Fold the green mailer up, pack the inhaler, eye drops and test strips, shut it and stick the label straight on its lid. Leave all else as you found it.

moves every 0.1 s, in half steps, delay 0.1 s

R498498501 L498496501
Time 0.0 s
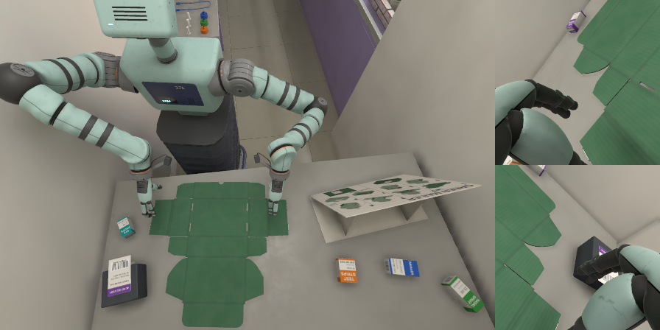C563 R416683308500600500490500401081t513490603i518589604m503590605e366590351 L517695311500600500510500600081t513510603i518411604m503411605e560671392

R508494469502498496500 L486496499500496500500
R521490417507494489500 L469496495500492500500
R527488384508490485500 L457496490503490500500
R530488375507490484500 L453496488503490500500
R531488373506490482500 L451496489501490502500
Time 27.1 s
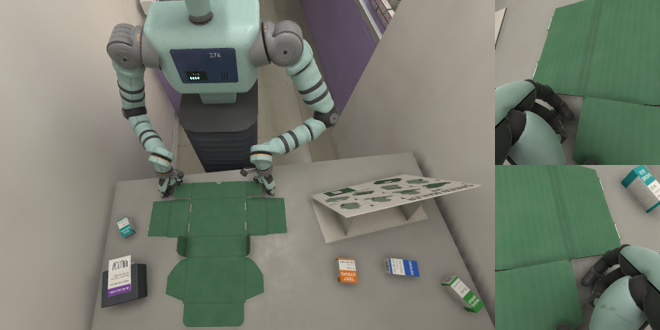C563 R416725333531594511429531436030t513510591i513568592m505537563e377682405 L509725333469594511430469565030t513490591i513432592m505464563e569670383

R520498502500500503500 L483498504497506500500
R538496502500500506500 L466496506495512497500
R535486501500498506500 L467486505496512495500
R524474503500498500500 L479474503496510501500
R517462504498494486500 L484462503497512515500
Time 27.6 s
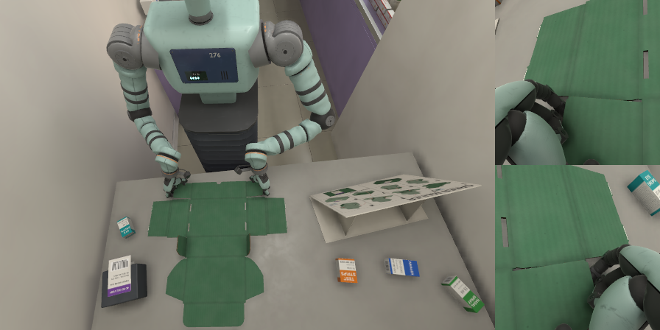C563 R422724333528595511429529436030t513510591i513568592m505537563e383684404 L503724333471595511434472570030t513490591i513432592m505464563e566672382

R517456504497490471500e475492505 L483456504496514529500m500499500
R521454506493482461500 L478456505491520539500i500501499
R526458506488472455500i501498499 L473458505488528544500i500502499
R536468508482464455500i501497499 L463468506484534543500i500503499
R542482509478458459500 L458482507478538539500e530476514
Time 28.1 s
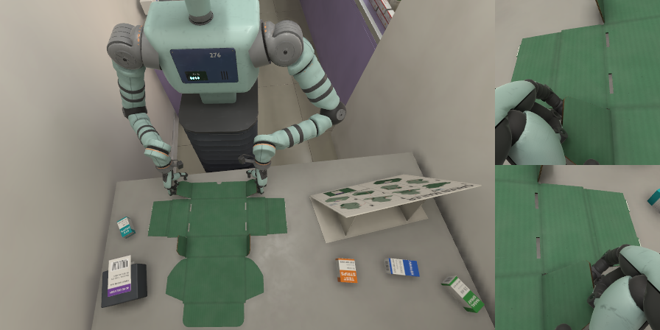C563 R428713333552585512449542425031t513510591i513570592m505537562e375681406 L497713334448585512457462582031t513490591i513430591m505463562e575665384

R541496507473460465500i500498499 L456496506476536534500
R541508507474464472500 L456506504477532525500
R538518504476470481500i500499500 L459516504482524518500
R535526504480476486500 L463526503488518513500
R532534504482478489500i500500501 L467532502488514510500
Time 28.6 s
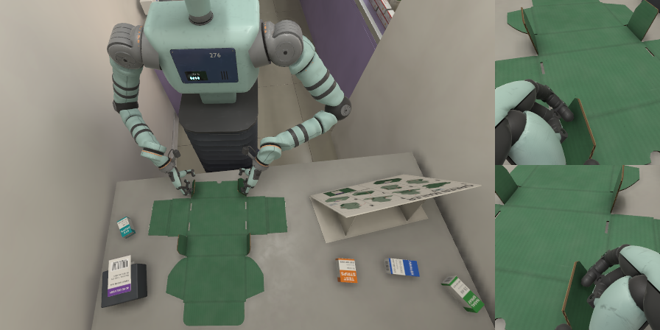C563 R441714335570570517493530405029t513510591i513567590m505537563e369678410 L484714335431570516496474596030t513490591i513432591m505463563e577665386

R528536502484482490500i500501501 L472534501489512509500i500500501
R517528501488488492500 L481528503492508507500
R507516502493494495500 L491514502495504504500
R496492501501502502500 L504492502502498499500i500499500
R486470502511510507500i500501500 L516472500508492493500
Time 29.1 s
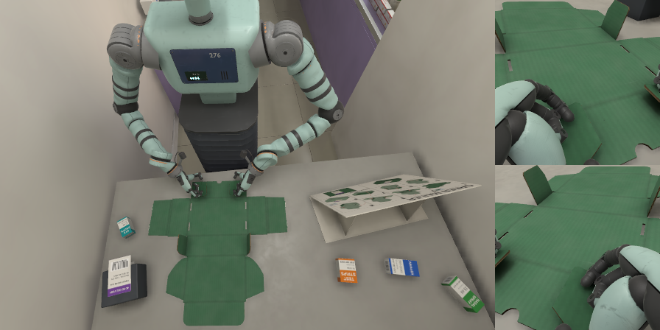C563 R446721335572567518506519402030t513510591i513568591m505537563e369678409 L478721335428567517505481598030t513490591i513432591m505463563e573668386

R474458501516518510500 L527460501511488491500
R465456499520524512500 L537456500512484490500
R459462498524530516500i499501500 L544464502517478486500e524476498
R456474498527534522500 L547474499520474480500
R454482495526538528500 L547482497523468475500
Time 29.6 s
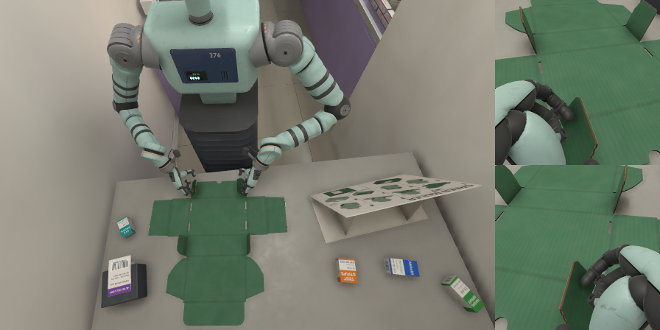C563 R438712335568571516486535407030t513510591i513569591m505537563e368678410 L487712335432572515490470595030t513490591i513432591m505463563e578663387

R452486493526540533500 L546488495525464471500
R457484490523536530500e529512470 L543486492521466472500
R458484481518530524500i500499500e525510465 L542482485516470476500
R442490463511522528500 L555488463516470473500
R425500443506514534500 L571500442517468464500
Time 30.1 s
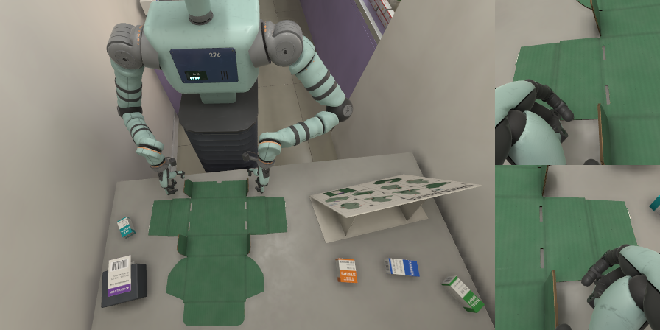C563 R426708332554583512447545428030t513510591i513569591m505537563e373680404 L500708333446584512454460579030t513490591i513432591m505463563e578662382

R419512430504510539500 L577510427512474458500
R422522424503508540500 L574520421508482457500
R432530424501506541500 L568530423503490458500
R445532429498504538500 L558534432500496463500
R468520459498502523500 L534522460499498477500
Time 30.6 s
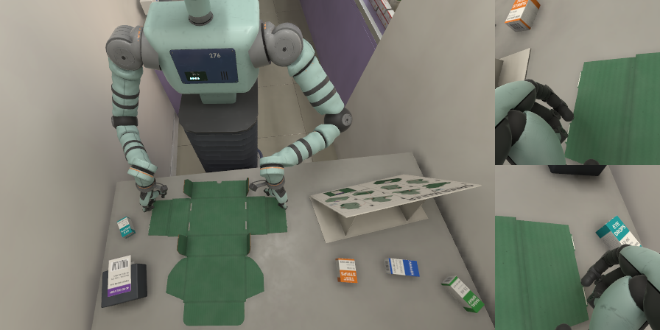C563 R403715311520597512427523436030t513510591i513568591m505537563e373676384 L522714311480597512426477563030t513490591i513432591m505463563e571659367

L511506488
R500498503
R500498503498500501500 L500496503499500498500
hold
hold
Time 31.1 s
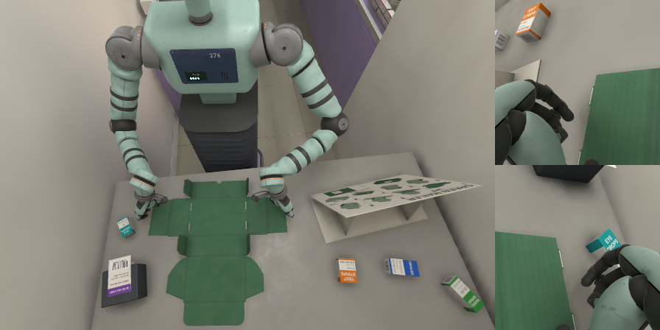C563 R400717308513599511425517436030t513510591i513568591m505537563e374675382 L525716308487598511424483563030t513490591i513432591m505463563e570659366

hold
hold
R501496502 L500498503
hold
hold
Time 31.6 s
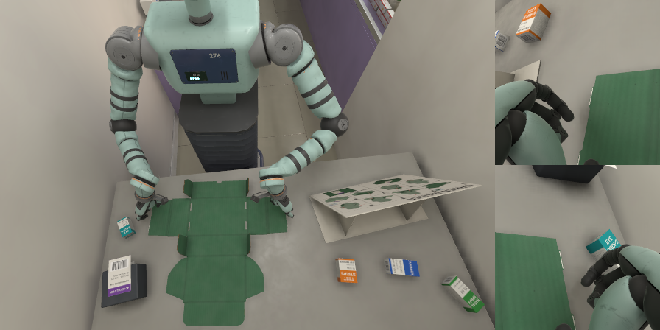C563 R400717307513599511425517436030t513510591i513568591m505537563e374675382 L525717308487598511424483563030t513490591i513432591m505463563e570659366

hold
R490520503e486492502 L518520506
R480540507500498500500 L532540510
R485540507 L523542509
R495534504 L508534503
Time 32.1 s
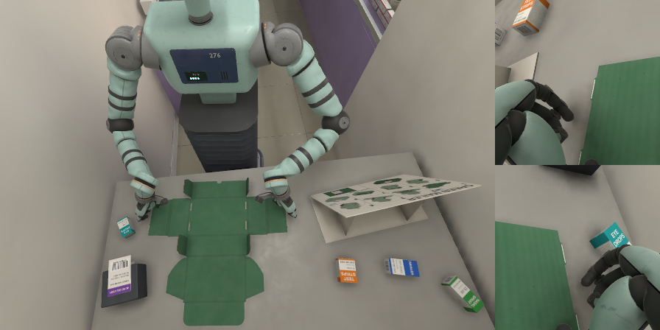C563 R397724308513599511425517436030t513510591i513568591m505537563e371674383 L530724309487598512424483563030t513490591i513432591m505463563e572660369

R500522503 L498520501
R504510502 L496508501
R515504503 L486504502
R523502502i500501501 L477502501
R517502501 L483502502i500499502
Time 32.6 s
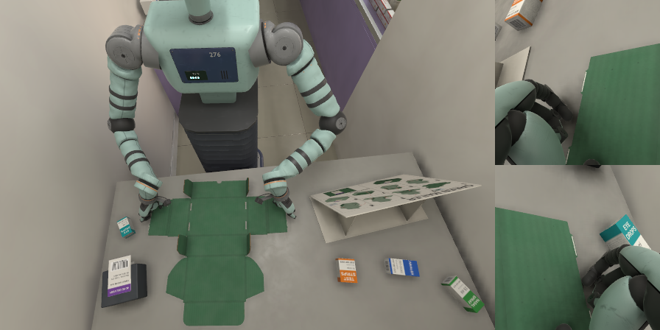C563 R399727308512599511425516436030t513510591i513569590m505537563e373675383 L528727309487599511424483563030t513490591i513431590m505463563e569662368

R508500501 L491500502500500503500
R506494500502500496500i500499502 L494494502501500504500e507492496
R504486499501500492500 L496486501501500507500i500502502
R504478499501498489500i500497501 L497480500501502510500
R504474502501498489500 L496474501501502510500i501504500
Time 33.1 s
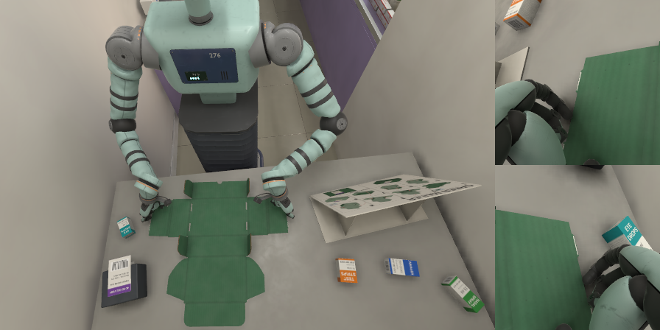C563 R400725308516598511425519436032t513510591i512572592m505537563e373675383 L527725309484598511424481563032t513490591i512428593m505463563e570661368

R505470503501500489500i501495500 L494470505500500513500i501505499
R507470505500500487500i501494499 L491468505500500513500i501506499
R512468505500500487500i501493499 L489468502500500513500i501507499
R517466501500498484500i502492498e495496497 L484466500500502516500i502508498
R521466500500498482500i502491498e493494495 L479466503500502518500i502509498
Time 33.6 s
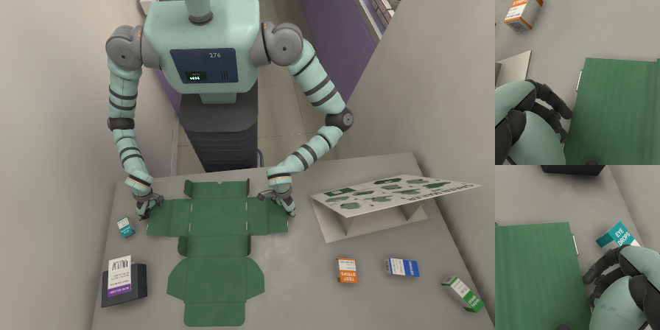C563 R401717308526596511428527437032t513510591i512573592m505537563e371675384 L525717309473596511427473562033t513490591i512427592m505463563e574658369

R524466500502498480500i502490498 L476466502500502518500i502510498
R528472502502498480500 L472470501501502520500
R527480503500498484500i502491499 L473480502502502517500i502510499
R507500505500498497500i501493500 L491500505500500503500i501508500
R488520505501500510500i501495501 L511520507501500489500
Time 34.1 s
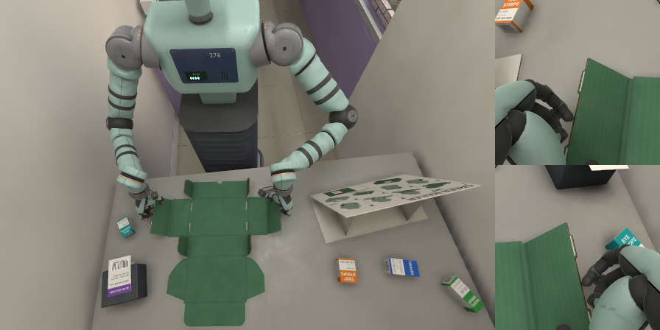C563 R406710308539591511432536436029t513510591i514566589m505537563e371674384 L521710308460591510431463563029t513490591i514435589m505463563e577655369

R480532504502500517500i500498502 L518532506501502483500i500502502
R481540506501498520500i500499503 L517538504502502480500i500501503
R488540505502498517500i500499503 L512540505503500482500i500500503
R491536502502498514500i500498502 L508536503501500486500i500500502
R487522500501500510500 L511522501501502492500i500502501
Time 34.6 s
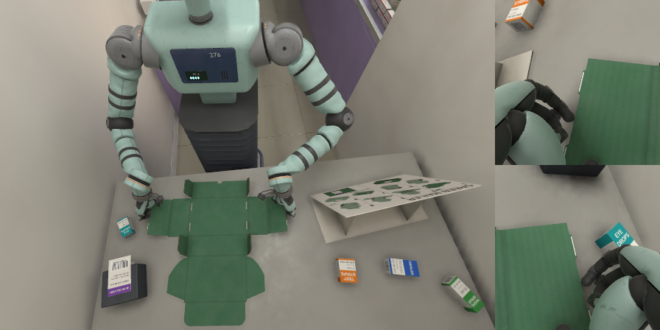C563 R400720308522597511427524436030t513510591i513569592m505537563e371674384 L527720309477597511426476562030t513490591i513432592m505463563e574658369

R483508502 L517508501
R484514503500500494500i500500499 L515514503500502506500i501500500
R490524503500498487500i500503499 L511524504499500511500i500498499
R494516502499500490500 L507516502499500508500
hold
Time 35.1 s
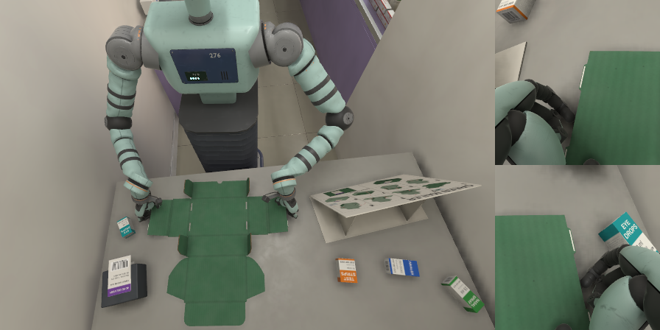C563 R397725308526596511428527436029t513510591i513567591m505537563e369674385 L530725309474596511427473563029t513490591i513433592m505463563e575659371

Li500499500
hold
R504498502 L497498503
R520500502500498503500 L481500503500498497500
R535496501500498506500 L467496502500498494500
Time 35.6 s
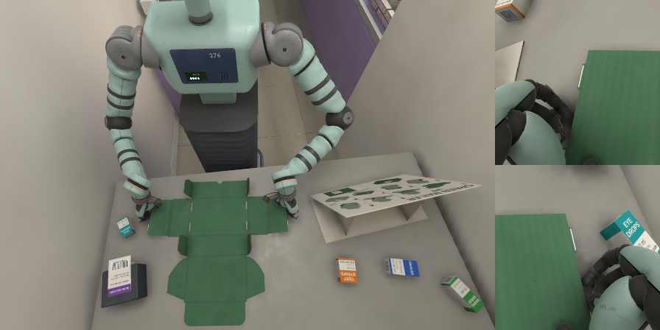C563 R398725308526596511428527436030t513510591i513568591m505537563e369674386 L529725309473596511427473563030t513490591i513432592m505463563e575659372

R531476500500500503500 L472476501499500498500
R518452500500500494500e501498492 L483452502500500506500m500501500
R518434503500498484500e492494494 L483434502499502514500
R524426503499496480500e493494495 L476426502498504520500
R529424504499494477500 L469424503500506524500i500501499
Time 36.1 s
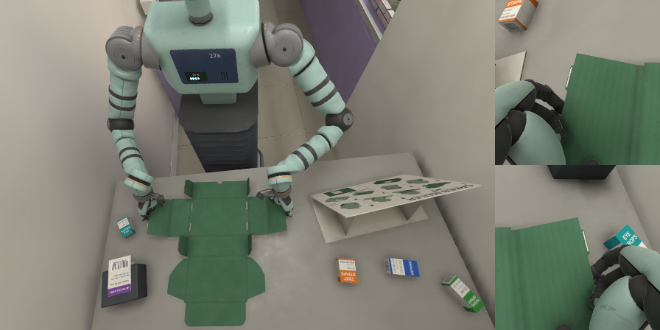C563 R405715308532594511430531435030t513510591i513569592m505537563e371675384 L523715309468594510429469563030t513490591i513431592m505464563e574658370

R538426504498492473500 L460424503498510528500
R549432502497490471500 L452432502498510528500
R558438503498490473500m500499500 L442440503495512528500
R565450505495488473500 L436450505489518528500
R570464505492484472500i500498500 L431462506485524529500
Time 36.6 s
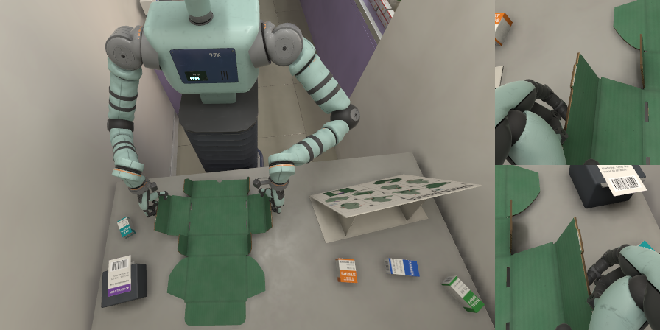C563 R419696308553584512446545429030t513510591i513569591m505536563e372674381 L509696309447584512445456571030t513490591i513431591m505464562e578654368

R572476507488478474500m500501500 L429478506482528526500
R572488507483474477500m500501500 L429490506480530523500
R570504508479474479500 L429504506479528521500
R565514508480474480500 L433514505480526520500i500501501
R549516505484478485500 L449516505485520516500
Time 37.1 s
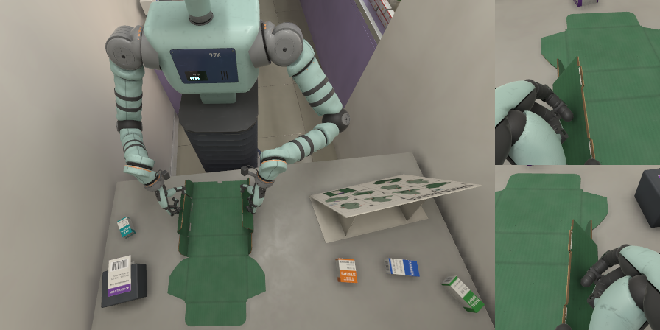C563 R441693310568572516476541412030t513510591i513568591m505537563e380679384 L487694311432572515479462590030t513490591i513432591m505464563e571662371

R529510504489488491500 L471510503491512508500
R484486500504508505500i500501500e499498496 L517488501505494496500
R439464497519524516500e479482476 L560464499517476486500
R414464495524530525500e463472466 L584464497523468478500i500499500
R407476493519528531500i500501500 L591474496521470469500
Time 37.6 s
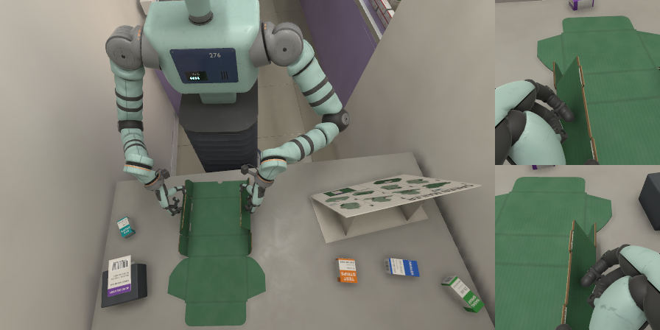C563 R436691309566574515469544416030t513510591i513568591m505537563e379678383 L492691310434574513472459587029t513490591i513432592m505464563e572661371

R421482488499510545500 L576480490505486454500i500499500
R442482481481486558500 L555482482489504438500
R467486470475470560500 L535486470481518438500
R486494459477464554500 L517492459479530444500
R496498446479456547500 L506498445480544452500
